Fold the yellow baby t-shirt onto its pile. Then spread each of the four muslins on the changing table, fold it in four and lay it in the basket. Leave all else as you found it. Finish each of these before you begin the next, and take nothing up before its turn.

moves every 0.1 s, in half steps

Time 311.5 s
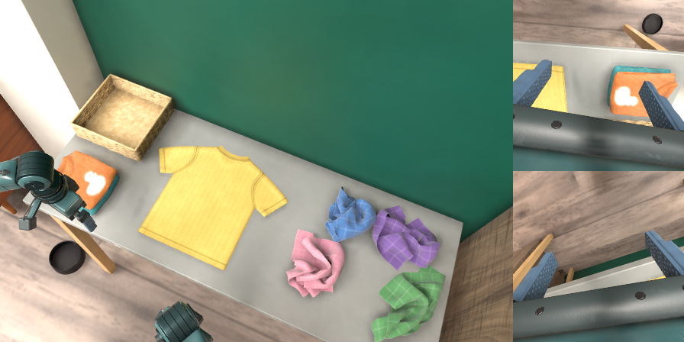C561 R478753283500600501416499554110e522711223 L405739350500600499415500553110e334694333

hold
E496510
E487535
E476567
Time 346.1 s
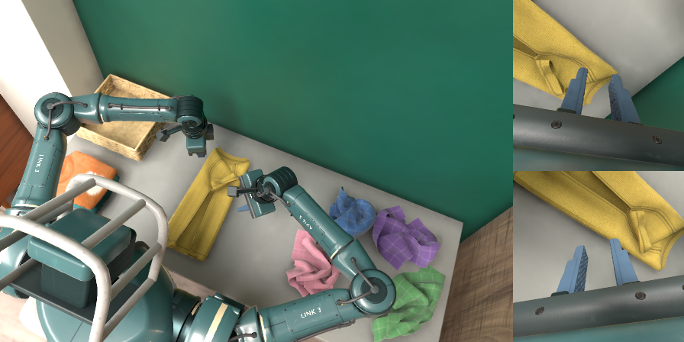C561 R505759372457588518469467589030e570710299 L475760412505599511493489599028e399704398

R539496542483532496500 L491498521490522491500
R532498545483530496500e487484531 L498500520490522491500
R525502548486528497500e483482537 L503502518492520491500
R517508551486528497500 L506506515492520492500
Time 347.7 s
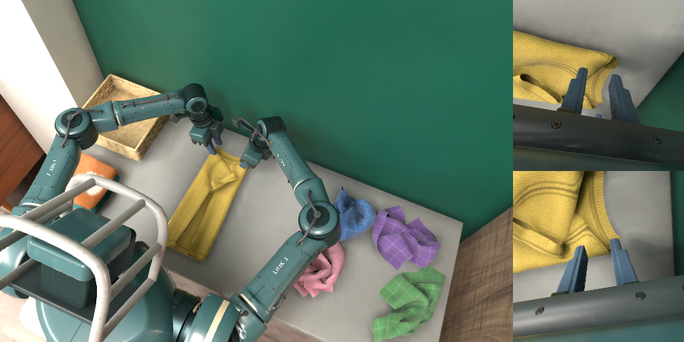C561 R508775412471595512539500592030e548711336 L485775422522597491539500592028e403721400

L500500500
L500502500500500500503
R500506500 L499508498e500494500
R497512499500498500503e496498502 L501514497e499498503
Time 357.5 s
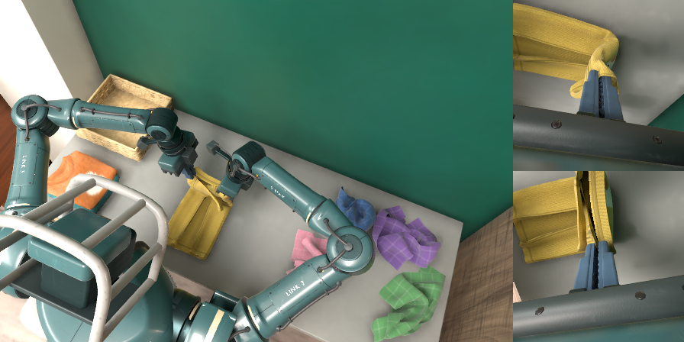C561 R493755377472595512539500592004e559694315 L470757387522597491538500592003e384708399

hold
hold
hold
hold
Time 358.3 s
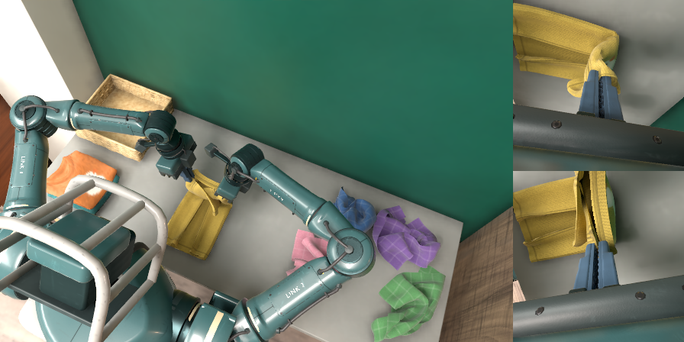C561 R493755376472595512538500592004e558694315 L470756386522597490539500592003e384708398

R505500513 L506500515 B493500500
R506500515 L507500517 B491500500
R508500518 L508500518 B489500500
R509500522 L509500522 B488500500
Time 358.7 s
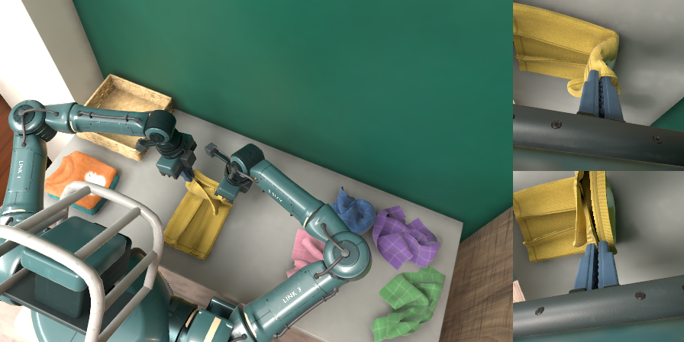C561 R493755376471595512539500592004e556695313 L470757386522597490539500592003e383709395

R510500524 L510498524 B487500500
R513502525 L511500526 B486500500
R514500527 L512500528 B485500500
R512500529 L512500528 B484500500
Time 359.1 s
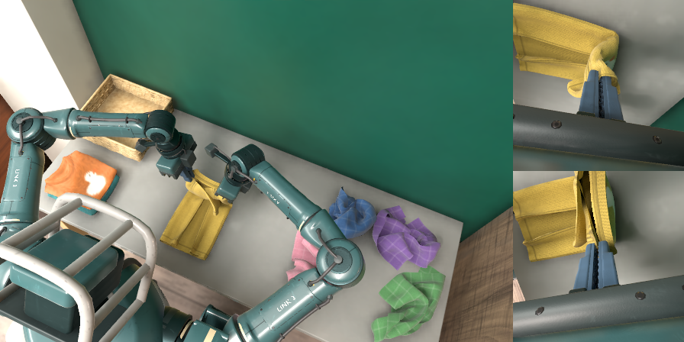C561 R493755376471595512538500592004e553696310 L470756386522597490539500592003e383710390

R512500529 L512500529 B484500500
R512500528 L512500529e515496500 B484500500
R512500529 L512500529 B484500500
R512500528 L512498528 B485500501
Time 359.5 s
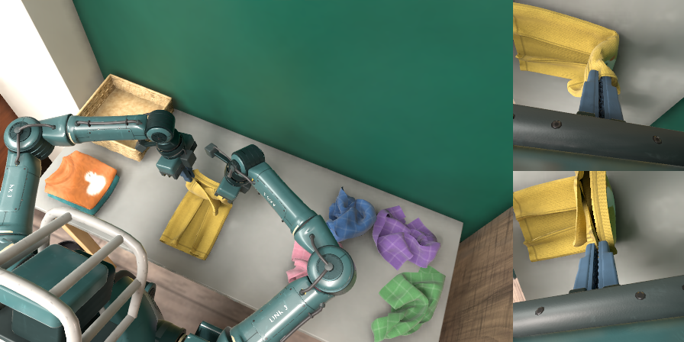C561 R493755376471595512539500592004e549697307 L470756386522597490539500592003e384709383

R511500526 L511500526 B485500501
R511500526 L510500524 B486500500
R510500524 L509500522 B487500500
R509500520 L509500522 B489500500
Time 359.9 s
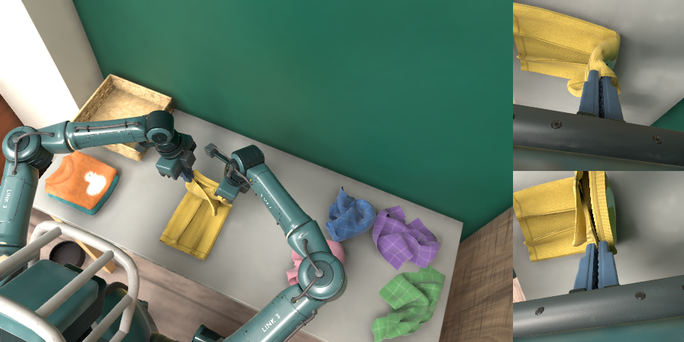C561 R493755376471595512538500592004e544699304 L469756386522597490539500592003e384710378

R507502517e492496508 L508500518 B491500500
R506502515 L506500515 B492500500
R505500511 L505500511 B494500500
R503500507 L503500507 B495500500
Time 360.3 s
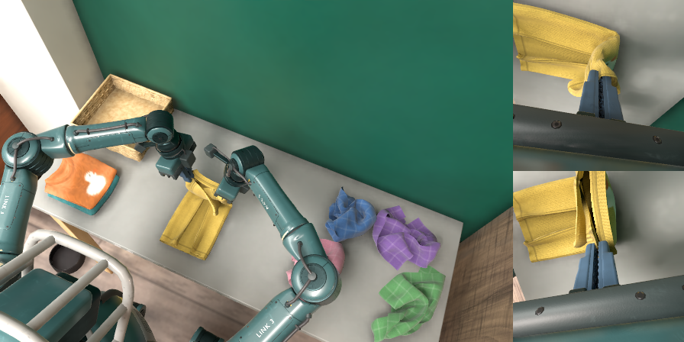C561 R493755376471595512538500592004e541698303 L469756386522597490538500592003e385710375

R502500506 L502500504
L501500502
hold
hold
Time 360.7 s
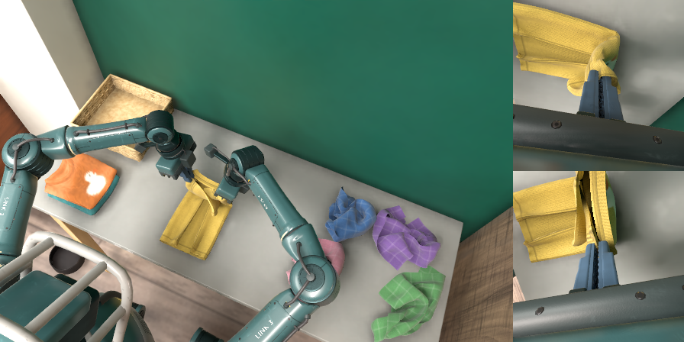C561 R493755376471595512538500592004e541699302 L470756386522597490538500592003e385710374

hold
hold
R492506482509502496500 L492506482509498496500
R486510462520504490500 L483512464520498491500
R483512455523504488500 L480512457524498490500
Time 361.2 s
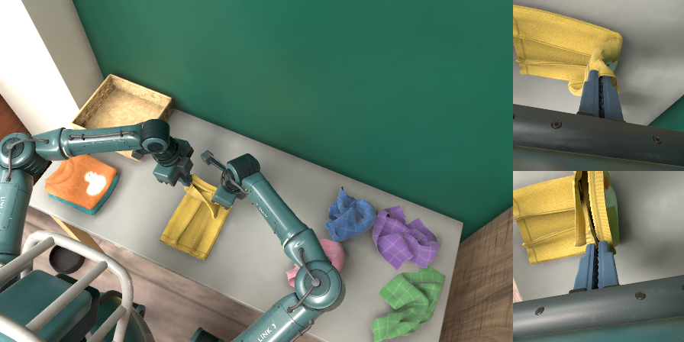C561 R491756372475595519540492591004e544697298 L468758382525597498538492592003e380710374

R482514458522504491500 L481514460522496491500
R486518461522504491500 L483518464522496491500
R486518462522502491500 L483518464522498491500
R485520465521502489500 L483520466522498491500
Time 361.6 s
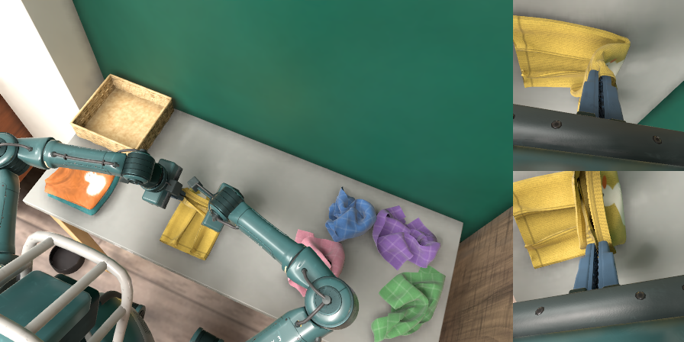C561 R488760364483592536541474587004e547693291 L464761374532594515534474590003e372710374

R486522467521504489500e498480486 L484522468522496491500e484496498
R489522468521504489500e496482491 L487524469522496491500e488498498
R489522470521504489500 L488524472524498490500e494502500
R491526473521504489500 L487526475522498491500
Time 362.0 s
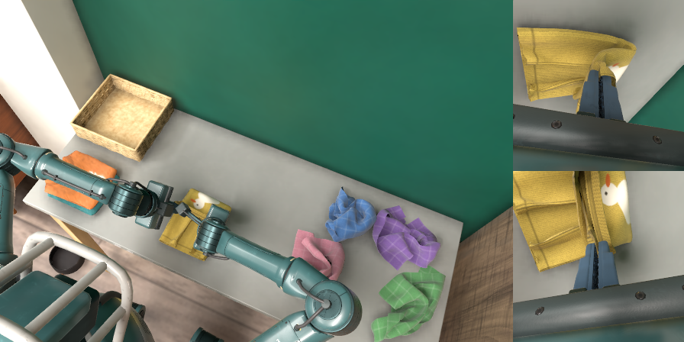C561 R485765357492586551540456580004e547690289 L461766367538587532530456585003e370710373

R489528474523504488500 L488528477522496491500
R490530476523504488500 L488530477522496491500
R491532478522504491500 L491532478521498489500
R491534480522504491500 L491534480523498488500
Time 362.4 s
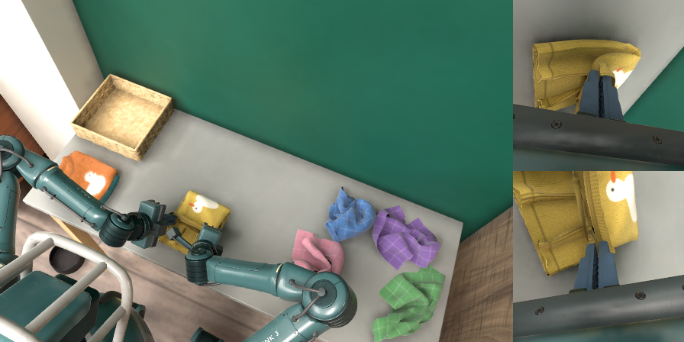C561 R483771351500576565538440571004e546696294 L459773362544577546524440577003e372715374

R493530483521504489500e484538544 L493530483522496491500
R496518491515504494500e487522531 L496518491513498495500
R498506496506502498500 L498506496
hold
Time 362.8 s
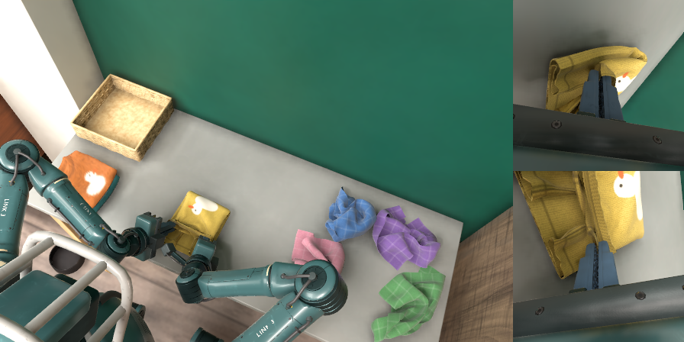C561 R482776349505569572537431563003e544701300 L458777359547569555520432570003e376719375

hold
hold
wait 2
R499500498498500501500 L496500491
R498502494496500502500 L490502482498500501500
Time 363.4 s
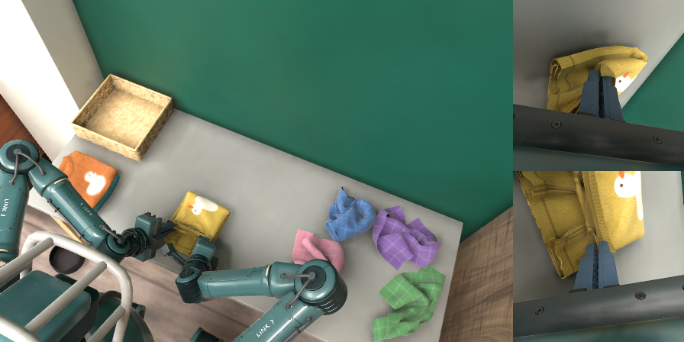C561 R482776349505569572537432563003e544701300 L457777358546570555520432570003e377719375

R497502493496500502500 L490502476496500502500
R497500493496500502500 L491500478494500502500
R500500494 L494500485
hold
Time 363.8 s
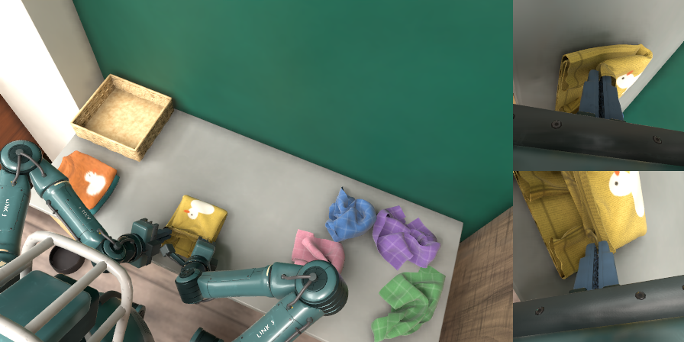C561 R481776347504571570537434565003e544701300 L456777354546572552521434572003e377720375

hold
hold
R500500500498500501510 L500500500500500500507
R499500498498500501513 L499500498498500501513
R498498496496498502500 L497498497496500502500
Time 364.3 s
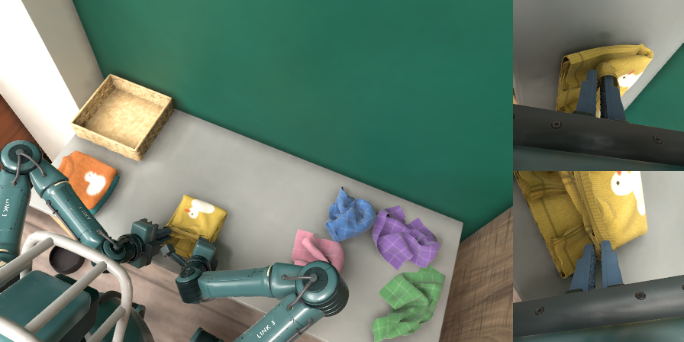C561 R481776347504572570537434566014e544701299 L456777354546572552521434573011e377720375

R498498494494498502505 L496498495494500502507
R496498491493500503500 L496498491493500503500
R493498483488500503500 L496498484491502504500
R491498478486498504500 L491498480487502505500
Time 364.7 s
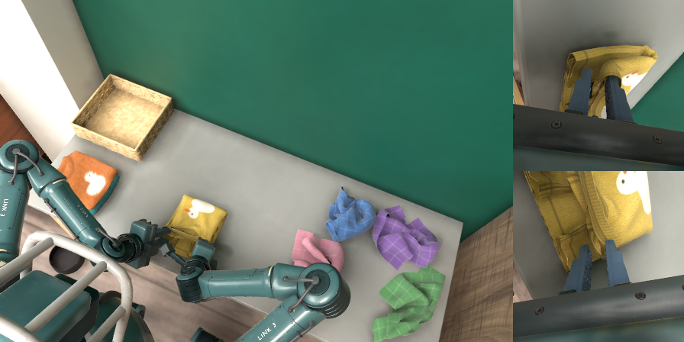C561 R480775345501576565538439570019e545699298 L455777352544576548523439576018e376719375

R490496476483498507500 L490496476485502506500
R489496474482498508500 L490496476484502509500
R489496474482498508504e500478485 L491496478484502509504
R491496480481496506500 L493496483483502507500
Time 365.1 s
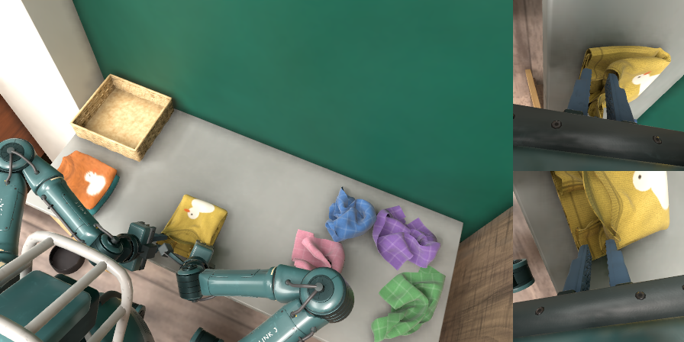C561 R478775339496584555540451577023e545695295 L453776347540583538527450582022e375717375

R496494484483496505500 L495494487483502507500e485484500
R501492491484498504500 L496494495483502507500
R505492496486496504504 L496492500485502506504
R509490496486492502500 L493490505487500505500
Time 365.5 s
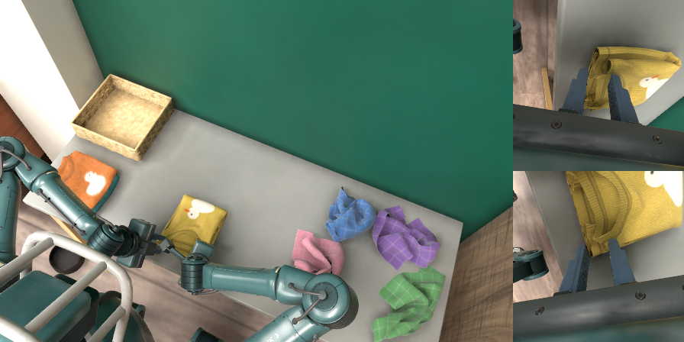C561 R478773337492589544539462584027e546692291 L451774345537589527531461587026e371715374

R516488496487490499500 L490488506488498507500
R521484493488488497500 L486486508486496508500
R528482495487486495505 L484484509485496506505
R532480493486482493500 L483480511485496506500
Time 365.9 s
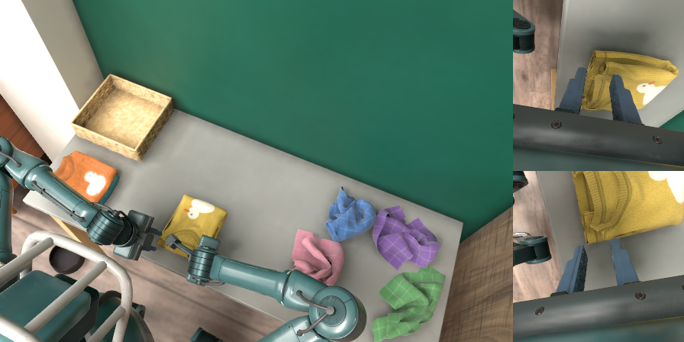C561 R482770336490593534530470590032e548689285 L449771347532593518530472591031e366713373

R536480493485480491500 L480480515486496508500
R541478494487478490500 L477478518488494507500
R543476495487476490506 L476478521488492507506
R548472495487474490500 L476476525488492507500
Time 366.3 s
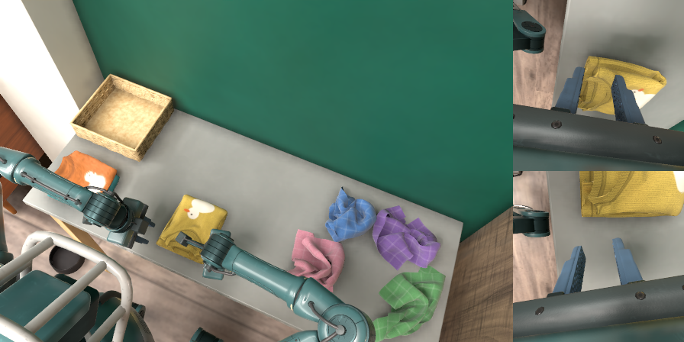C561 R491765334492597523513478597038e552689278 L444767351526596510527483595037e360711371

R551472498487472490503 L475474528486492508503
R555472501487470490500e507500475 L474472531486492508500
R555472503487470490500 L476474530489492509500
R533482501493482494500 L484484520
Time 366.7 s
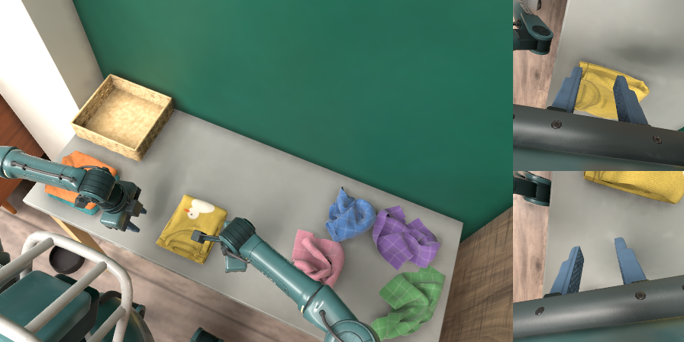C561 R502758334495599513491487599041e554690272 L438761357520598502522494597040e354710369

R511494500
R502500499
hold
L505502502
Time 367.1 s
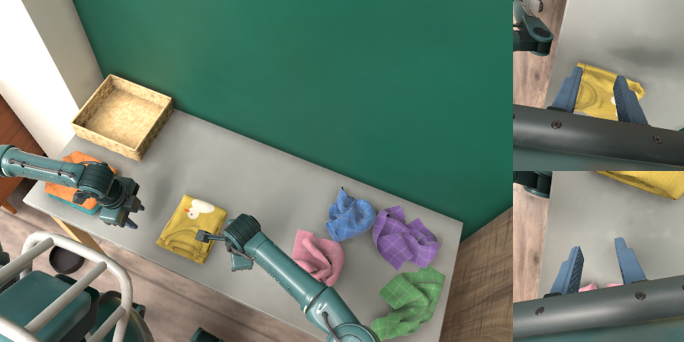C561 R504758334495599512488488599041e554690271 L438760358519598501522494597040e354710369

L531502517498504505500
L559502532496510510503e578488519
L569502536495512513500
L567502535497510512500
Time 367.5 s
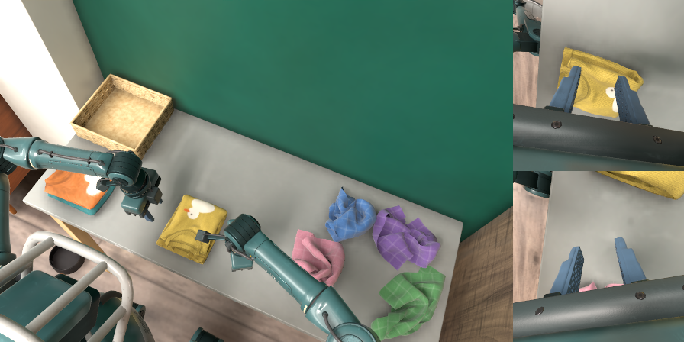C561 R504758334495599512488488599041e554690271 L450760364512599497529500596043e367708373

L563504532496510510500
L563504530498510510500
L559506527497508508500
L556508524497506508500
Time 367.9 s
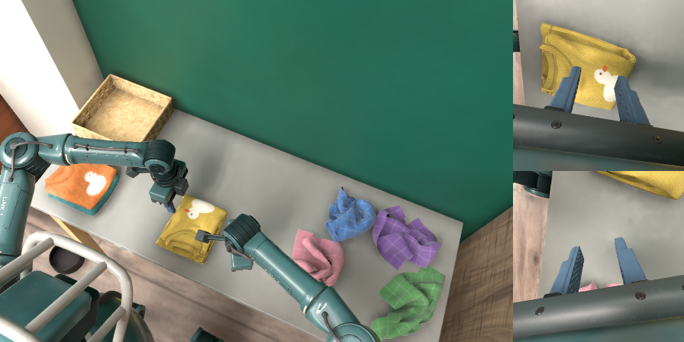C561 R504758334495599512488488599041e554690271 L463762371504600493535505594043e384709374

L551512524497504508500
L548518521499504507500
L546528517500504504500
L544536516500504504500
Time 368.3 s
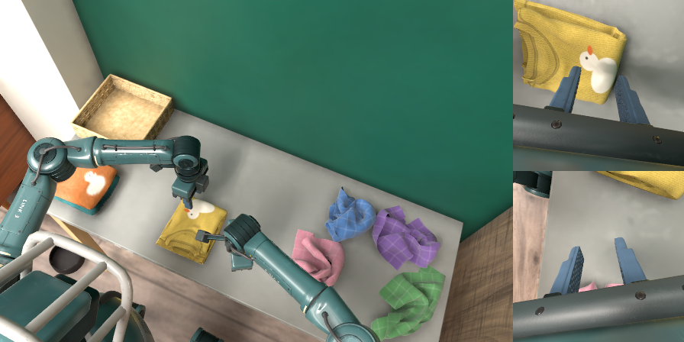C561 R504758334495599512488488599041e554690271 L473766375498600491537509592043e398712372

L541542515498502505500e555516486
L535542511497502503500
L520526507
hold
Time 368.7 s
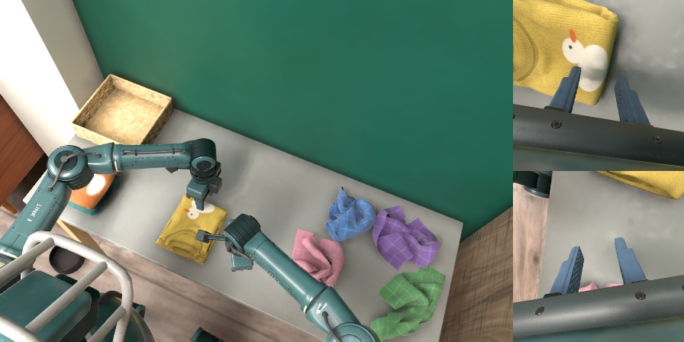C561 R504758334495599512488488599041e554690271 L479773377496599490538511592043e408715370

L500500500502500499500
hold
L500502500
L499510498
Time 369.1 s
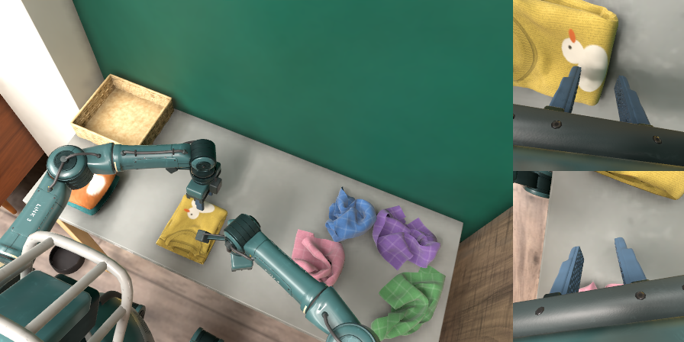C561 R504758334495599512488488599041e554690271 L479774377496599490539510592043e408715370

L500518496
L500522496
L500524496
L498524496
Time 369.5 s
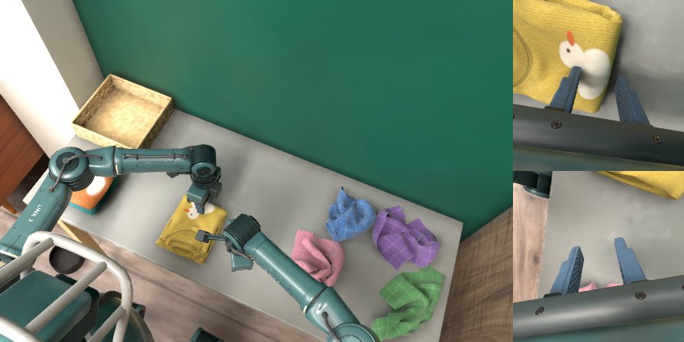C561 R504758334495599512488488599041e554690271 L479779376496599490539510592043e408718370

L498522494
L500522494
L500522496
L499514498
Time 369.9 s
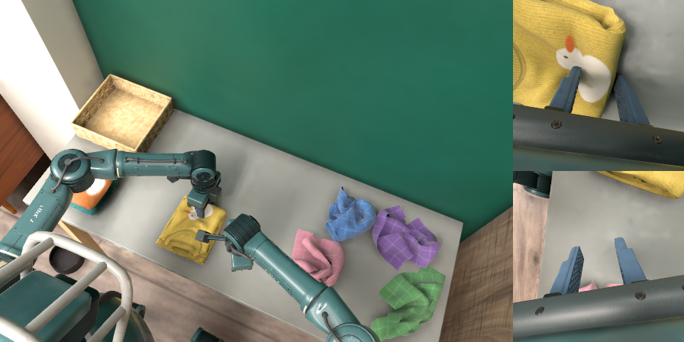C561 R504758334495599512488488599041e554690271 L479783375496599490539510592043e408720370

hold
hold
L498504496500500500492
L498504494500500500484
L498502494
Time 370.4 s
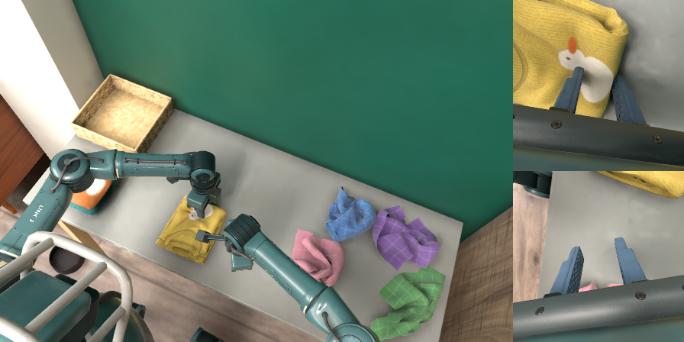C561 R504758334495599512488488599041e554690271 L479783375496599490539511592033e407720370

L498504494500500500490
L496504495500500500490
L497504497500500500490
L498504496
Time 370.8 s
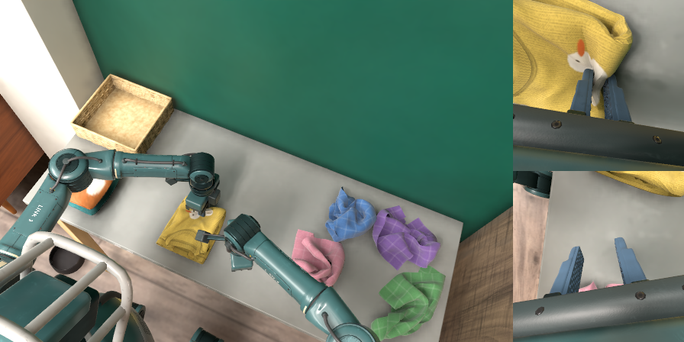C561 R504758334495599512488488599041e554690271 L478783373496599490539511592015e406720370

L498504496501500502494
L498504496
L498506496500500500497
L497506497
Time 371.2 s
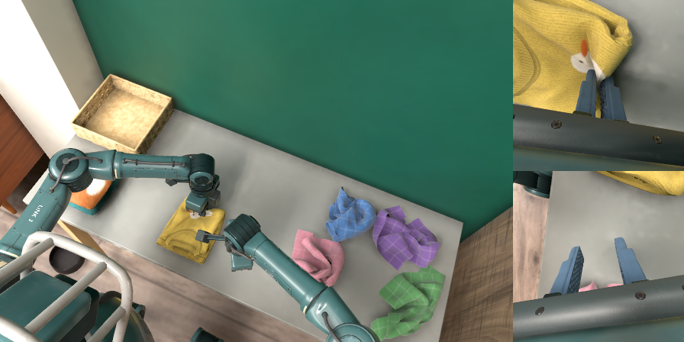C561 R504758334495599512488488599041e554690271 L478783373496599490539511592007e406720370

L497506497500500500497
L498506496
L498506496
hold
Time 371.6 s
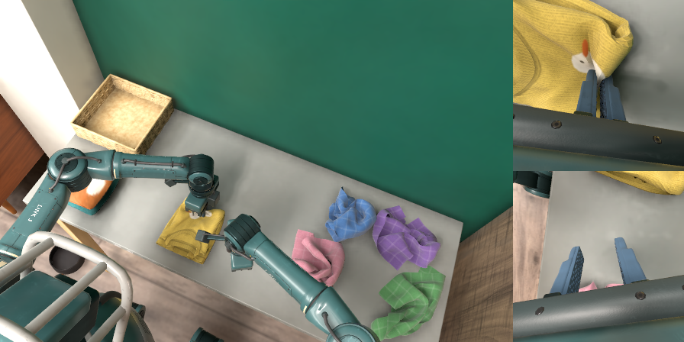C561 R504758334495599512488488599041e554690271 L478783372496599491539510592006e406720371

hold
hold
L497506497
hold
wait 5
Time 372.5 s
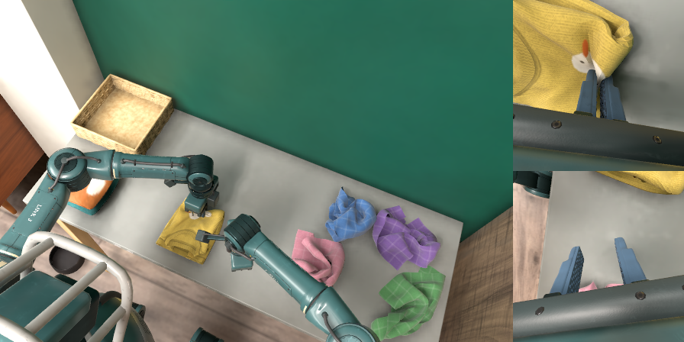C561 R504758334495599512488488599041e554690271 L477783372496599491539510592006e406720371

L498492496496500502500
L496478495493500503500
L496468495491500504500e506482498
L496462495491500504500
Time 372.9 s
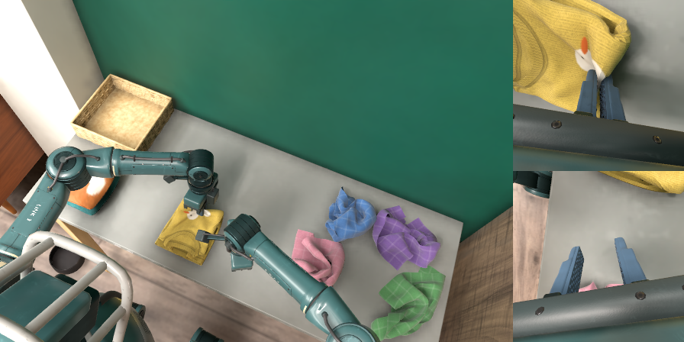C561 R504758334495599512488488599041e554690271 L477778371494599485538516591006e406718371

L495460493492500506500
L492460492491500504500
L491458493489500505500
L488454492489502505500
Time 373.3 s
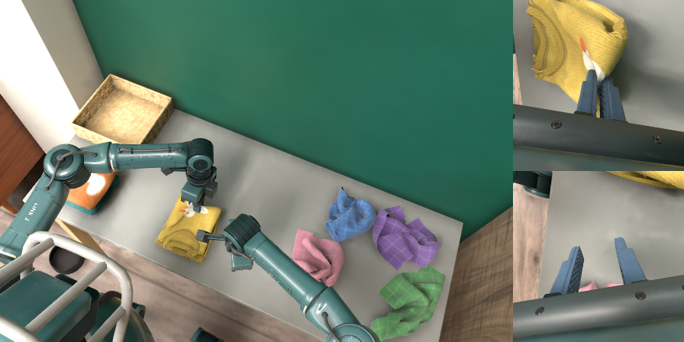C561 R504758334495599512488488599041e554690271 L475768370491597478538524589006e406715370

L486452488488504507500
L483448485486506508500
L481450486487508505500
L477450488489508505500e493474499
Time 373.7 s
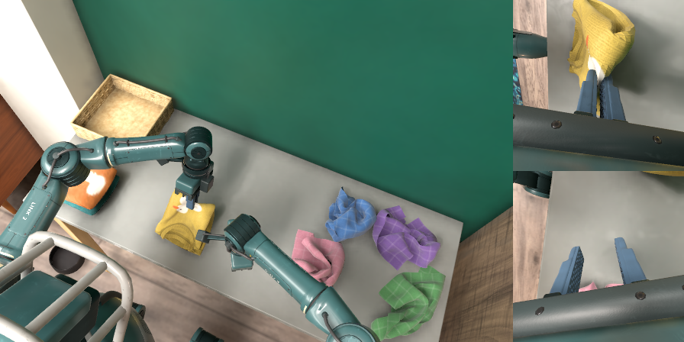C561 R504758334495599512488488599041e554690271 L471757367486594470541533585006e406712370

L476452490491508504500
L477454492493510503500e492468497
L472458496495514504500e487462495
L468458502499516503500e482458494
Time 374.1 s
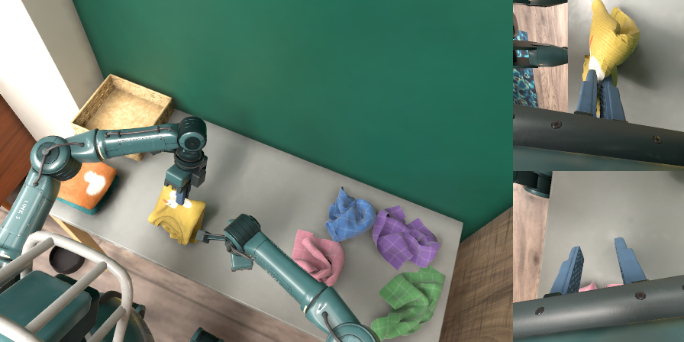C561 R504758334495599512488488599041e554690271 L466748366481593467547538580006e404705369

L459458506499520503500e477450492
L453460511500524504500e474446489
L445460514498528505500e473448487
L440462517496530506500e472448486
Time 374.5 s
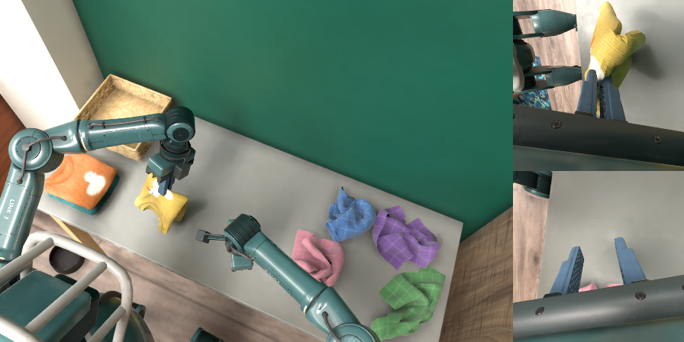C561 R504758334495599512488488599041e554690271 L455739368473592471560540569006e398694367

L439468519496530506500e470452485
L438472522496532506500e471454484
L439478521496532506500e471460484
L441484520494530507500e470470486
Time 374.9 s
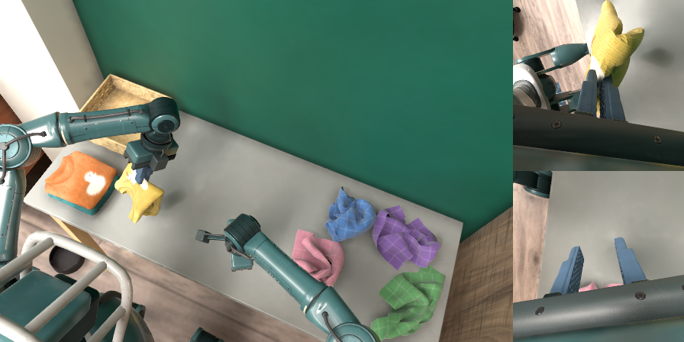C561 R504758334495599512488488599041e554690271 L442733372463590475573544552006e392684364

L440490523493530505500e469476489
L441494525495532504500e465478489
L441496525496534502500e464476487
L438496524498536501500e458480487
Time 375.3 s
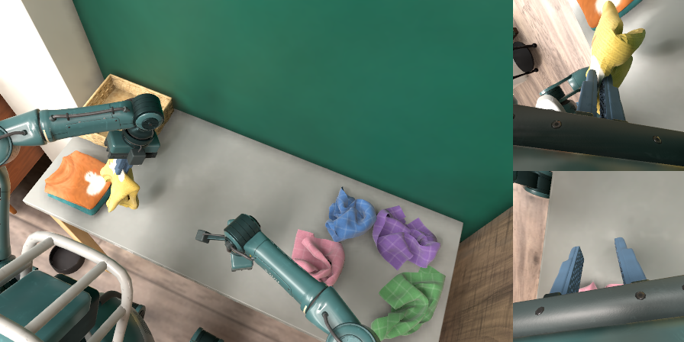C561 R504758334495599512488488599041e554690271 L428732378456588482582547531006e384678361

L437496525500538500500e449490493
L437498526501538502500e446496496
L439498526501536502500e446500496
L439498526502536504500e443502494
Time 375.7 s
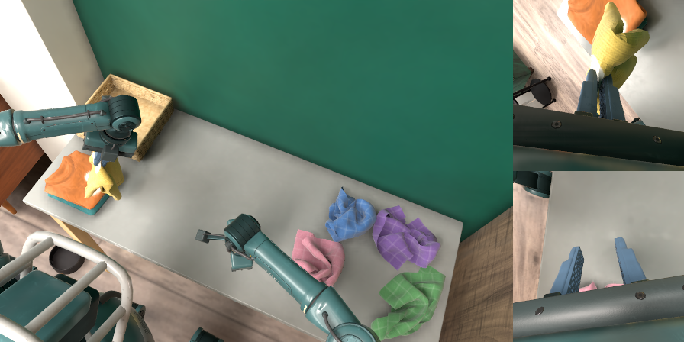C561 R504758334495599512488488599041e554690271 L415732383452588495588548507005e372677360

L439498526502534504500e445504493
L439498526502532504500e444506491
L443498524502530504500e446508490
L445498523502526506500e452508490
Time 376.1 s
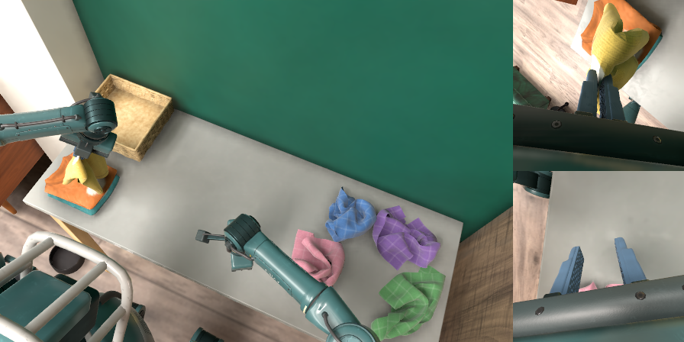C561 R504758334495599512488488599041e554690271 L402731388451587508586550487005e360679358

L448500522502520506500
L450502521500518506500
L452504520500516506500
L454506519500516504500
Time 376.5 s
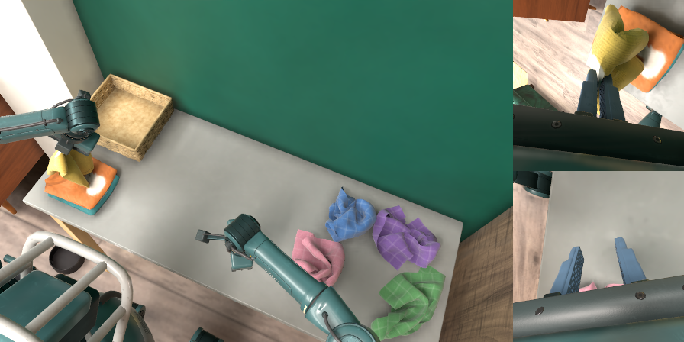C561 R504758334495599512488488599041e554690271 L391732393449585515581553476005e351681356

L456508519502514504500
L457510520502514504500
L458512520502512504500e467512488
L461512516502508504500
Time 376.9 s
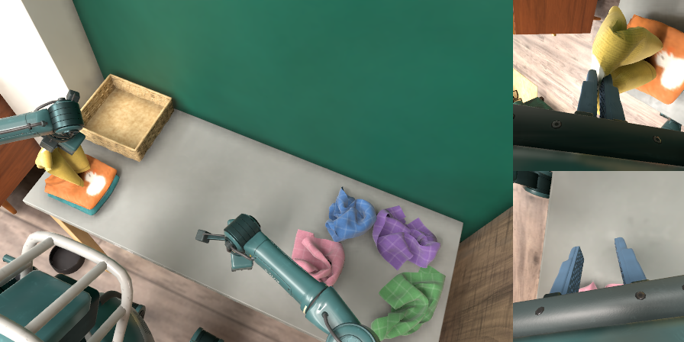C561 R504758334495599512488488599041e554690271 L382735397449583521577556469005e343685354

L478506509
L493502503
hold
L500500500500502500500
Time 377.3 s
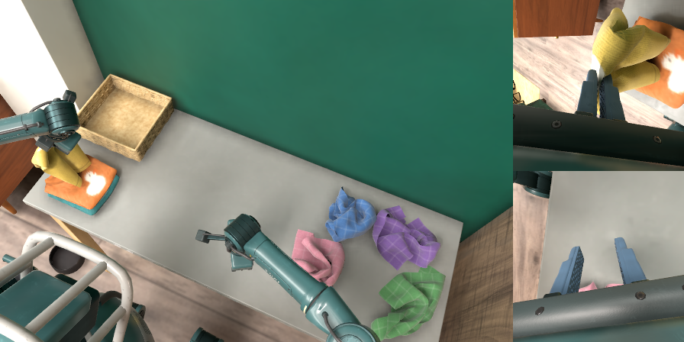C561 R504758334495599512488488599041e554690271 L380735398448583522577556469005e341686353

hold
hold
hold
hold
